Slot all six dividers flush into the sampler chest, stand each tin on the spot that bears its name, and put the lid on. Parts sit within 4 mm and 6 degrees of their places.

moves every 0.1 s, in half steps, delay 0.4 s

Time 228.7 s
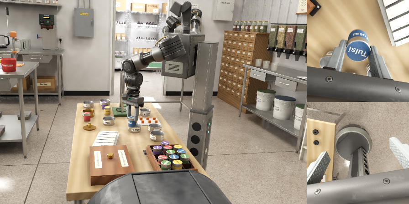C515 R532565839500600500580500560110e588478863 L483624600500600500421500562040e529524573

L575510424498492500500
L557520443
L538524463
L518518484e504500501
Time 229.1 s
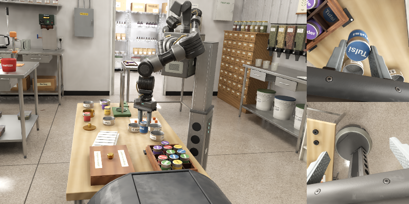C515 R532565839500600500580500560110e587478863 L500624582500600501417500556040e550521577

L505506493
hold
hold
hold
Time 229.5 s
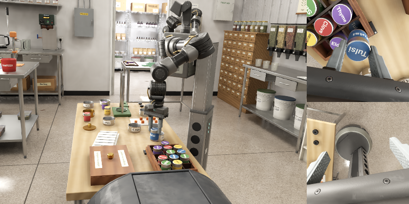C515 R532565839500600500580500560110e587478863 L512628570500600500415500553040e560521580

L500512502
L498524502
L498538502
L498546500
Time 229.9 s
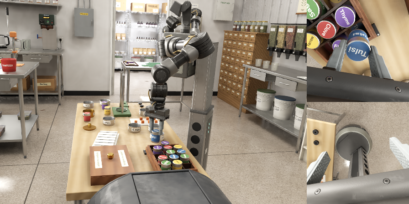C515 R532565839500600500580500560110e587478863 L513628569500600500415500553040e560521580

L500550500
L500550500
L500540500
L500530500
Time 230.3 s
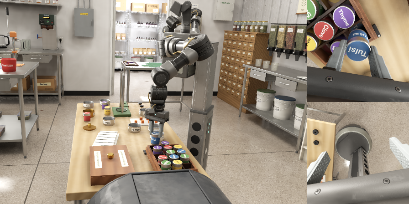C515 R532565839500600500580500560110e587478863 L513633569500600500415500553040e559524580

hold
L500504500
hold
hold
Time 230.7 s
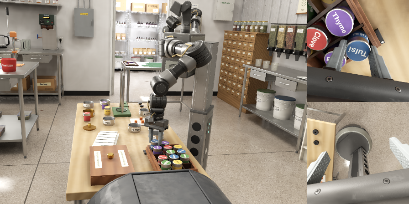C515 R532565839500600500580500560110e587478863 L513643569500600500415500553040e557531578

L500500500500500500516
hold
hold
hold
hold
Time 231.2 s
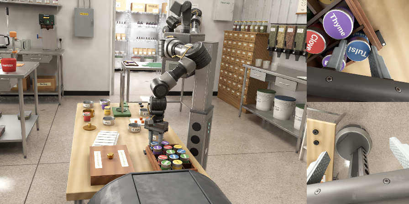C515 R532565839500600500580500560110e587478863 L513645569500600500415500553040e556532578

hold
L500496500
L500478500e508488503
L497458504500500500504e511472505
L478442521e498460500
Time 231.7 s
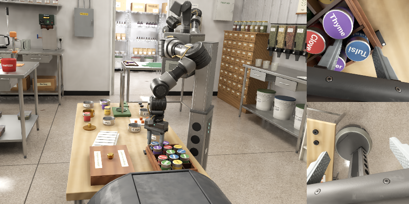C515 R532565839500600500580500560110e587478863 L513645569500600500415500553056e556532578

L457440542e479464495
L435456560e454478486
L422478570502502500500e435496480
L417492577e417512478
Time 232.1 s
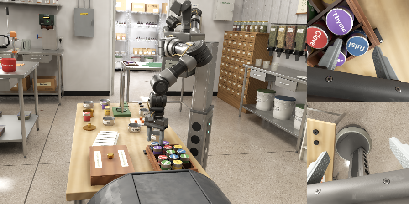C515 R532565839500600500580500560110e587477864 L512639570500600500415500553058e557530579

L419498579500502500500e409516479
L422498582500504500500e399520482
L424500586e390522487
L426500588500504500500e384524494
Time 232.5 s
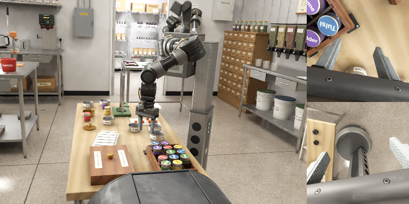C515 R532565839500600500580500560110e587477863 L499631583500600500416500554060e549525576

L428500585
L430500585500504500500
L432500589
L433500591502504500500
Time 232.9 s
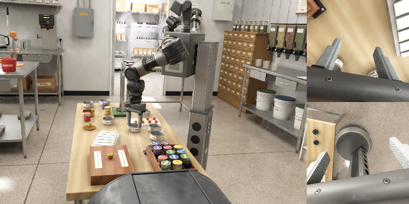C515 R532565839500600500580500560110e587477864 L482631600500600500417500555060e529529573

L435500593
L437500596500504500500
L441500596500504500500
L442500598500504500500
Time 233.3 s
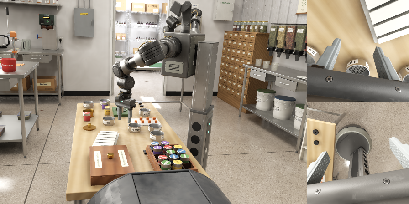C515 R532564839500600500580500560110e587478863 L468631618500600500418500558060e503532575

L444500598500504500500e389510576
L446498597e397502581
L448498599500504500500
L452500601500504500500
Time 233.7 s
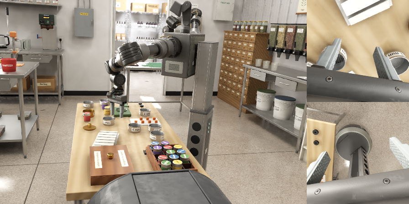C515 R532565839500600500580500560110e587478863 L454631640500600500420500560060e471537589

L454500604500504500500
L458500604500504500500
L459498606502504502500
L460500604
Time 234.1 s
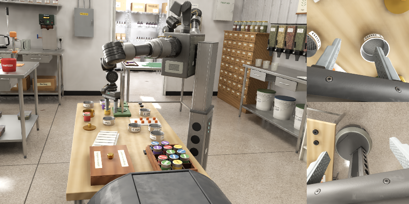C515 R532565839500600500580500560110e587478863 L444631658500600500421501562060e455537602

L463500605500504500500e451486607
L465500607500504500500e456482614
L467498607500504502500e467488607
L471498610e475498608
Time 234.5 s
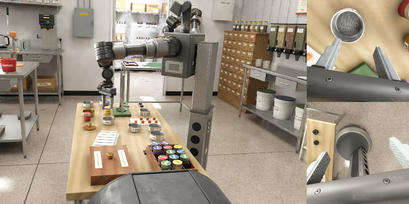C515 R532565839500600500580500560110e587478863 L435631680500600500423500564060e440539623

L473498610500504500500
L475500610
L477502610500504500500
L480502611
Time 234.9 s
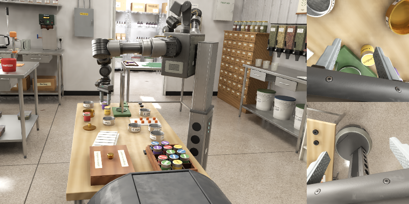C515 R532565839500600500580500560110e587477863 L427631706500600500425500566060e430537651

L482506611502502502500
L485520605502502502500
L487534592
L491542562
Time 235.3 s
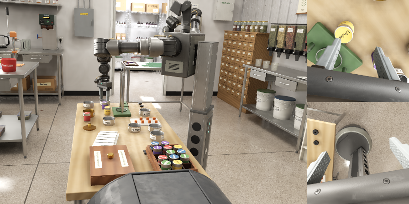C515 R532565839500600500580500560110e587477864 L423631725501600499426501568060e429538668

L496542533
L497528510
hold
hold
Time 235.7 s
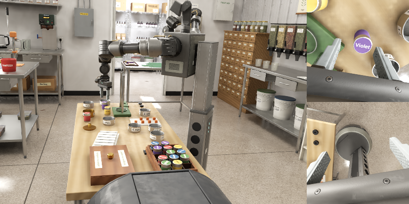C515 R532565839500600500580500560110e587477864 L420636746500600500427500568060e432541690

hold
hold
L502502500
L502506498
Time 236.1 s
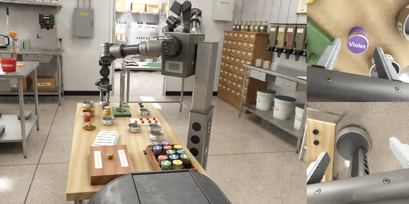C515 R532565839500600500580500560110e587477864 L420641749500600500427500568060e434545696

L501510496
L500510498
L500510500
L500510502
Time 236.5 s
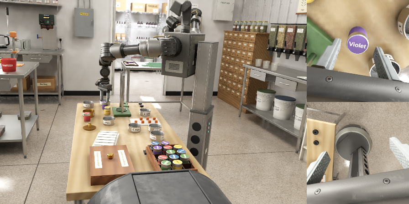C515 R532565839500600500580500560110e587477864 L420641749500600500427500568060e434546696

L500512500
L500512500
L500512498
L502512498
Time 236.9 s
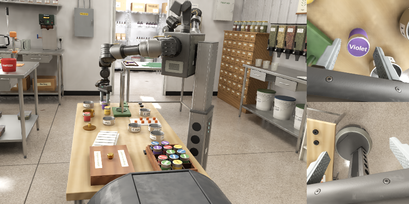C515 R532565839500600500580500560110e587477864 L420644748500600500427500568060e434547696

hold
L500504500
hold
L500500500500500500475
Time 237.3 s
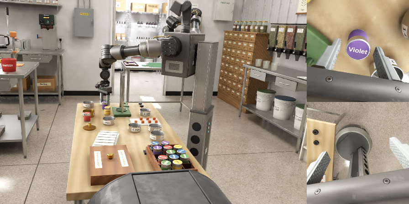C515 R532565839500600500580500560110e587477864 L420646748500600500427500568060e435549696

hold
hold
hold
hold
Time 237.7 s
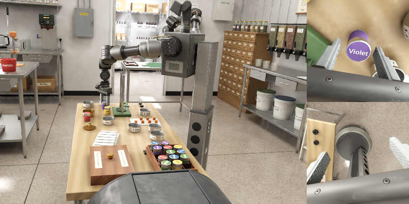C515 R532565839500600500580500560110e587477864 L420647748500600500427500568060e435549696

hold
L500500500500500500492
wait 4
L500478500e494478501
L500452498
L501420496
L504406487e485430476
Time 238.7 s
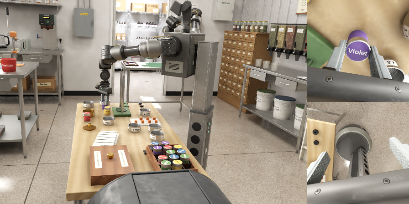C515 R532565839500600500580500560110e587477864 L420647748500600500427500568041e435549696

L508416455e481424448
L516440419
L521464397
L523484390500502498500
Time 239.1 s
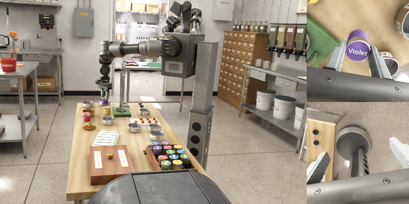C515 R532565839500600500580500560110e587478863 L420635748500600501427499568041e433543694

L524496388
L527500390
L529500390e509494394
L529500390e515494395
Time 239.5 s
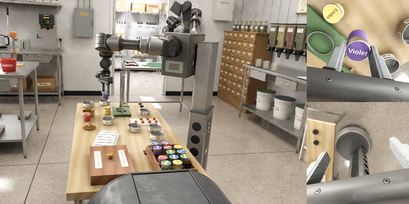C515 R532565839500600500580500560110e587478863 L424624731499600500427499568041e429531679

L529498390e521492395
L531500389
L533500389500502500500
L533502391
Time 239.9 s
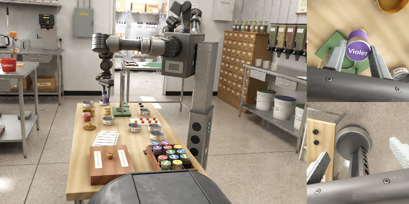C515 R532565839500600500580500560110e587478863 L430624706500600500428500569041e430530650

L533500391
L535500391
L537500391
L535500393498502500500
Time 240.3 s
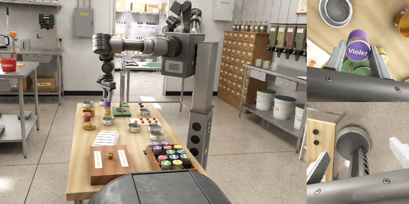C515 R532565839500600500580500560110e587477864 L435624686500600501428499570041e435529633

L537498393
L539498392
L539500394
L539500394
